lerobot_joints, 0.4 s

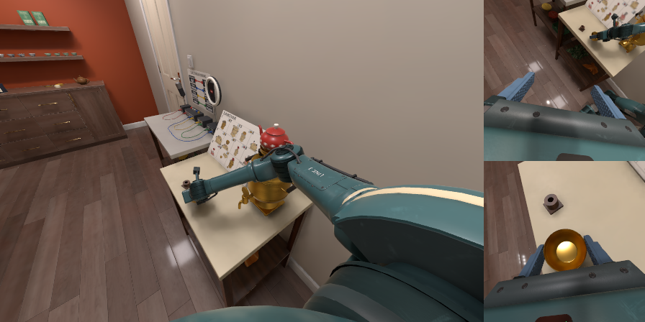R joints 73 25 -106 75 -148 50 87, 635 -148 53, 67 -5 -74, -8 -100 -1, 73. L joints -6 63 38 123 -83 86 -17, 389 352 347, 53 -48 -70, -67 -74 0, 110. Torso joints 357. Base. Camera 103 -48 601, 68 -44 -58, -55 -84 0
{"right_j1.pos": 73.2, "right_j2.pos": 25.3, "right_j3.pos": -106.3, "right_j4.pos": 75.2, "right_j5.pos": -147.9, "right_j6.pos": 49.9, "right_j7.pos": 86.6, "right_grip.pos": 66, "left_j1.pos": -5.9, "left_j2.pos": 62.9, "left_j3.pos": 38.5, "left_j4.pos": 123.4, "left_j5.pos": -82.8, "left_j6.pos": 86.5, "left_j7.pos": -17.4, "left_grip.pos": 100, "t1.pos": 357.3, "forward.pos": 0.0, "left.pos": 0.0, "turn_left.pos": 0.0}

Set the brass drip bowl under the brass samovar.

{"right_j1.pos": 69.8, "right_j2.pos": 28.4, "right_j3.pos": -104.6, "right_j4.pos": 93.1, "right_j5.pos": -151.8, "right_j6.pos": 80.6, "right_j7.pos": 113.6, "right_grip.pos": 64, "left_j1.pos": -5.9, "left_j2.pos": 62.9, "left_j3.pos": 38.5, "left_j4.pos": 123.4, "left_j5.pos": -82.8, "left_j6.pos": 86.5, "left_j7.pos": -17.3, "left_grip.pos": 100, "t1.pos": 357.3, "forward.pos": 0.1, "left.pos": 0.2, "turn_left.pos": 0.0}
